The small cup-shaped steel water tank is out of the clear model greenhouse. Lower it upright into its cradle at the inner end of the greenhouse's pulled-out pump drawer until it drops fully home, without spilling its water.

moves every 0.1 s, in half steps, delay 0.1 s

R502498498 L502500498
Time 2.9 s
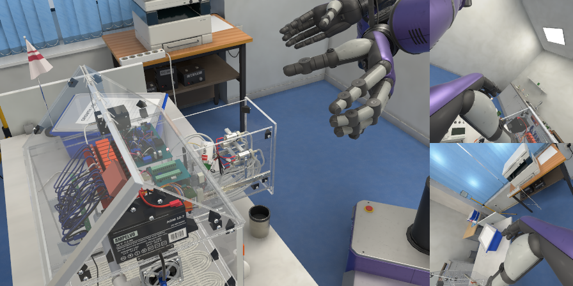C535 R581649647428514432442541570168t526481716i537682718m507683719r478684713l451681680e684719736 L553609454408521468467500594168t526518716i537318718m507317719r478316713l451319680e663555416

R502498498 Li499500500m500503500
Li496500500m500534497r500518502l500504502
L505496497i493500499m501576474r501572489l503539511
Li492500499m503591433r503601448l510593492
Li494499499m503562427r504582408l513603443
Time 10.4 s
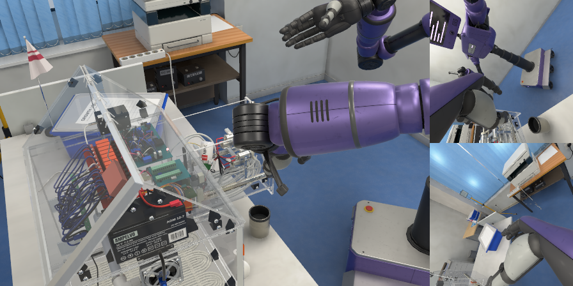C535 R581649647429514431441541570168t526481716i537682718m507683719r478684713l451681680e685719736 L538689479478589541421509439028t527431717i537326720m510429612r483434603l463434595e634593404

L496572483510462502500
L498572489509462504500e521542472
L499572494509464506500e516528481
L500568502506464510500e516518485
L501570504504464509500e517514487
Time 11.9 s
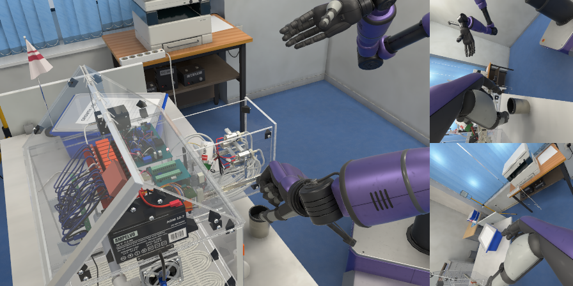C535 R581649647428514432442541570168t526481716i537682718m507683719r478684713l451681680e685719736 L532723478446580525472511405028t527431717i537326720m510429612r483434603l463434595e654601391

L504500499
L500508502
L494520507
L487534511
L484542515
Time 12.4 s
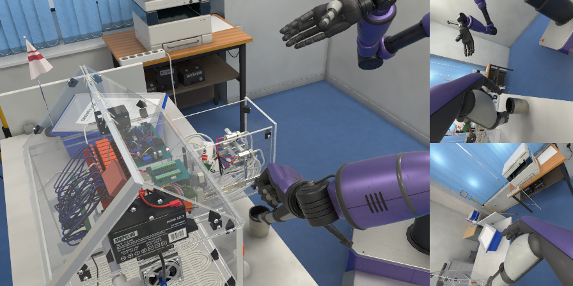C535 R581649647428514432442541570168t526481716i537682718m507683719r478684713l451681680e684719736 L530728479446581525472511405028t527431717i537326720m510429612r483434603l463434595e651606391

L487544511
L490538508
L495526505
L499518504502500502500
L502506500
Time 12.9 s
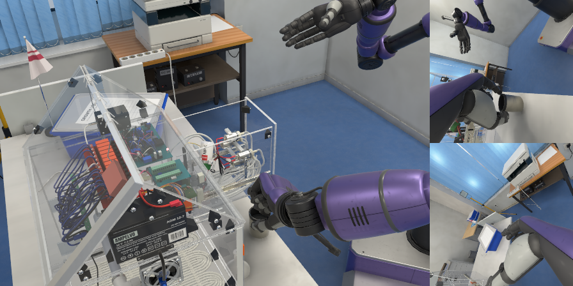C535 R581649647428515432442541570168t526481716i537682718m507683719r478684713l451681680e684719736 L526738482447581525472511405028t527431717i537326720m510429612r483434603l463434595e646617391

hold
hold
hold
L508498500
hold
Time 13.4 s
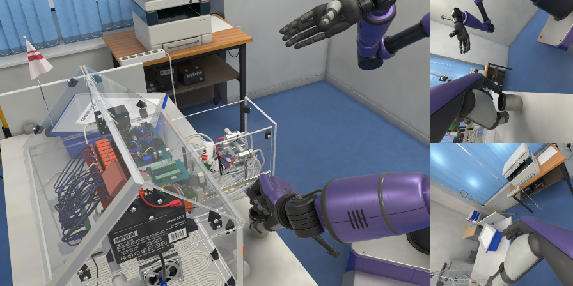C535 R581649647428514432442541570168t526481716i537682718m507683719r478684713l451681680e685719736 L526738482446580525472511405028t527431717i537326720m510429612r483434603l463434595e646618390

hold
L508498502
hold
hold
hold
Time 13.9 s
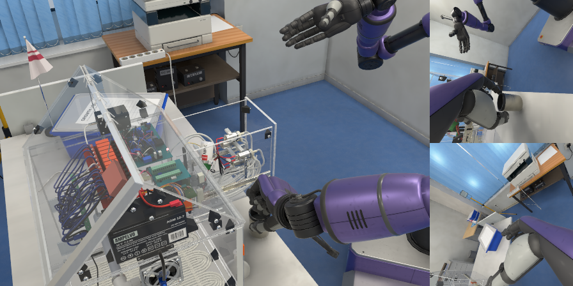C535 R581649647428514432442541570168t526481716i537682718m507683719r478684713l451681680e685719736 L526739482446580525472511405028t527431717i537326720m510429612r483434603l463434595e646618390

hold
Lt502488497i501507501
Li501511503
Li500511502
Lt500495498i500509501
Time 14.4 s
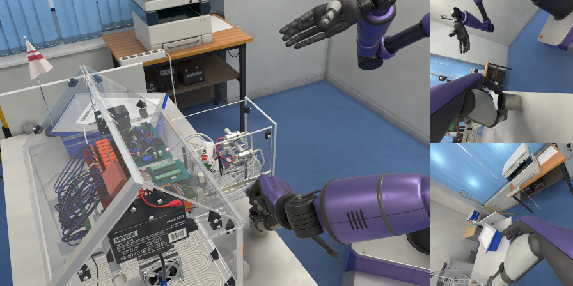C535 R581649647428514432442541570168t526481716i537682718m507683719r478684713l451681680e685719736 L526739482446580525472511405014t529422715i537335722m510429612r483434603l463434595e646618390

Lt499496498i500508501
hold
Lt500495497
Lt501493497
Lt502489496
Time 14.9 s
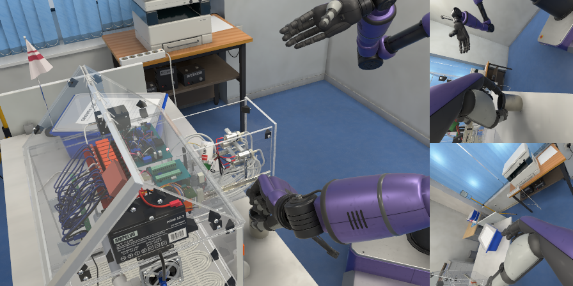C535 R581649647428514432442541570168t526481716i537682718m507683719r478684713l451681680e685719736 L526739482446580525472511405014t528423714i538337722m510429612r483434603l463434595e646618390

Lt503485495
hold
hold
Lt500501500
Lt501500500
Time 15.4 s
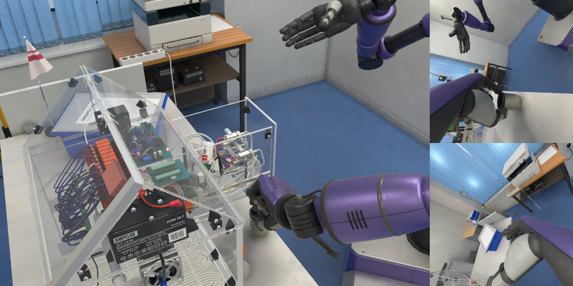C535 R581649647428514432442541570168t526481716i537682718m507683719r478684713l451681680e685719736 L526739482446580525472511405012t529420714i538334721m510429612r483434603l463434595e646618390

L508494500t500498499
L508492500t501494497
Lt501492497
Lt502490496
hold
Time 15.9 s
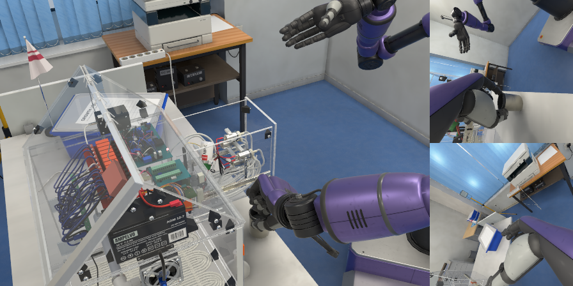C535 R581649647428514432442541570168t526481716i537682718m507683719r478684713l451681680e685719736 L526738482446580525472511405014t529422714i538336722m510429612r483434603l463434595e646618390

hold
L514484493500498500500
L521474488500494500500
L525462481502486502500e507460506
L526460475500480500500
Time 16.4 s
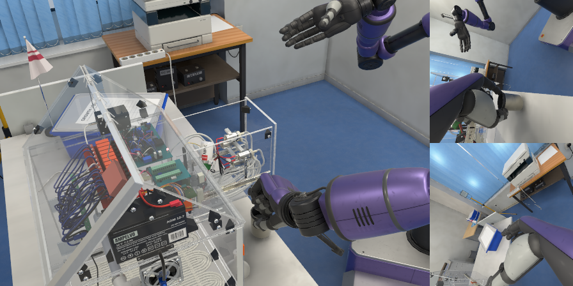C535 R581649647428514432442541570168t526481716i537682718m507683719r478684713l451681680e685719736 L528734479444580522478511403013t530421714i538336722m510429612r483434603l463434595e649610391

L525458469500472500500
L523458468500468500500
L521458470500464500500
L516458473500464500500
L513458476500464498500
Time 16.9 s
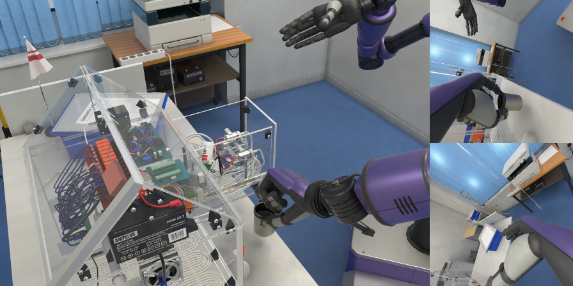C535 R581649647428514432441541570168t526481716i537682718m507683719r478684713l451681680e685719736 L532724470440580503510511401013t530421714i538336722m510429612r483434603l463434595e665597389

L509456479500464500500
L507450485498466500500
L505446489498466500500
L501440494500464500500
L498434498502464502500
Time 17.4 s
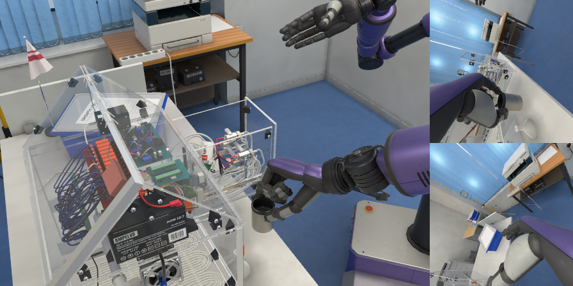C535 R581649647428514432442541570168t526481716i537682718m507683719r478684713l451681680e685719736 L533711465444580481544510411013t530421714i538336722m510429612r483434603l463434595e673587391

L494422501500464502500e474460527
L489410506500466502500e463446537
L485396511500470502500e461430549
L482388515500474502500e463422557
L480386514502480502500e466416568
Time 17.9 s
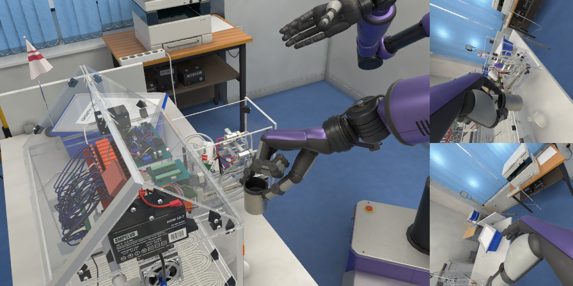C535 R581649647428514432442541570168t526481716i537682718m507683719r478684713l451681680e685719736 L529687466453580463571509430013t530421714i538336722m510429612r483434603l463434595e673568403

L478388516502486502500e471414575
L475388519501490504500e477432567
L477388521501492504500e477466540
L472390523501492504500e467500509
L467394528501492504500e449524489
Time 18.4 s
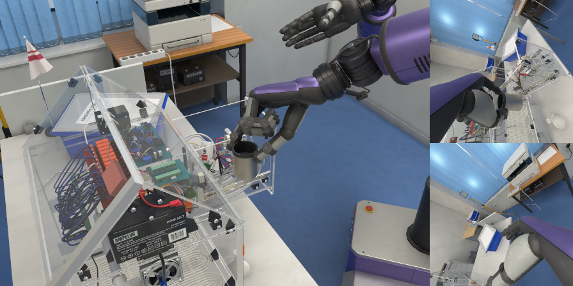C535 R581649647428514432442541570168t526481716i537682718m507683719r478684713l451681680e685719736 L522658471458580457579509440013t530421714i538335722m510429612r483434603l463434595e675550417

L460406540502492502500e421540485
L453418553502492502500e404526507
L449438562501490504500
L449456573501488506500
L447474580501490506500
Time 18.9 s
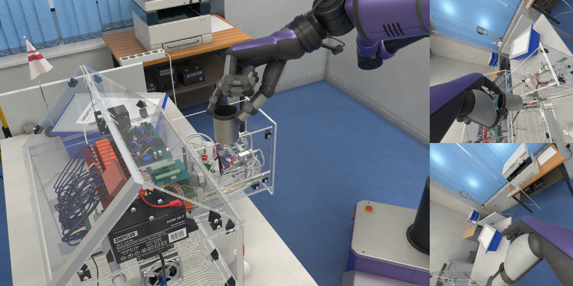C535 R581649647428515432442541570168t526481716i537682718m507683719r478684713l451681680e684719735 L511640483464581454585508448013t530421714i538335722m510429612r483434603l463434595e663551420

L444490586501490506500
L448502579502494509500e391494586
L456506568502498509500e395528546
L469504546502500509500e409546515
L481504529e424548500
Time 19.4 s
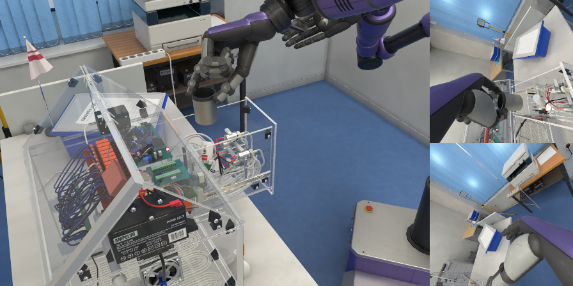C535 R581649647428515432442541570168t526481716i537682718m507683719r478684713l451681680e684719735 L497639505469580449590508457013t530421714i538335722m510429612r483434603l463434595e638546442

L491502514e446538496
hold
hold
hold
hold
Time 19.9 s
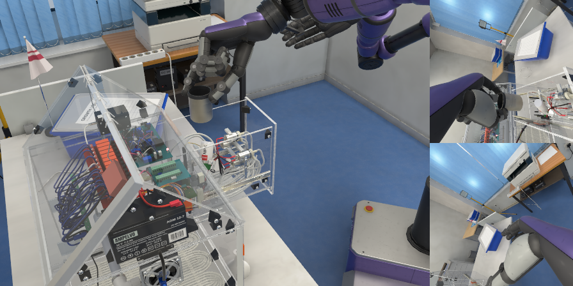C535 R581649647428514432442541570168t526481716i537682718m507683719r478684713l451681680e685719736 L496640507466580450589510455013t530421714i538335722m510429612r483434603l463434595e634551438

hold
L502496498
L503496497
hold
hold
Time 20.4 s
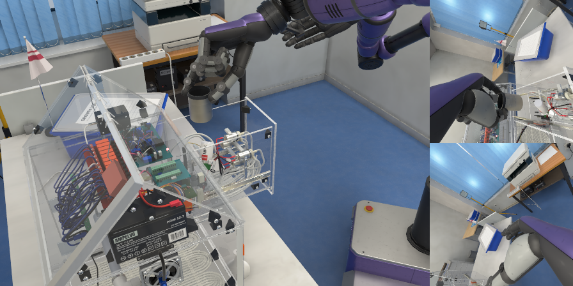C535 R581649647428514432442541570168t526481716i537682718m507683719r478684713l451681680e685719736 L496640507466580451589510455013t530421714i538335722m510429612r483434603l463434595e634551438

hold
L500510498499500506500e459524511
L495530495498498510500e443546498
L488556489497500514500e429570486
L484568488495502515500e430570491
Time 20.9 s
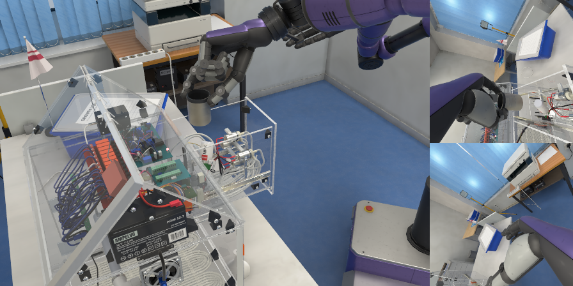C535 R581649647428514432442541570168t526481716i537682718m507683719r478684713l451681680e685719736 L493646506461577449588515456013t530421714i538335722m510429612r483434603l463434595e629559433

L486572489493504515500e437554507
L488564491491504512500
L492556490492506510500
L493552486492504508500
L496550483494502507500
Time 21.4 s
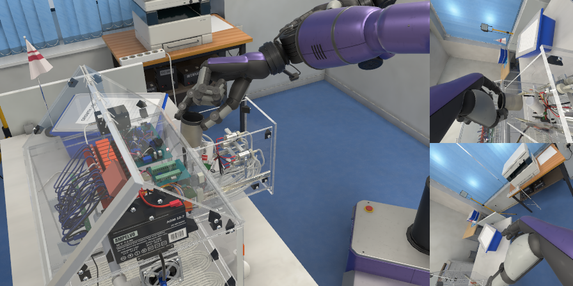C535 R581649647428515432442541570168t526481716i537682718m507683719r478684713l451681680e684719736 L489662503452569445585521452013t530421714i538335722m510429612r483434603l463434595e621568431

L493542484497500505500
L493538486500498502500
L491534486502496498500
L489530485505496495500
L488528489508498493500
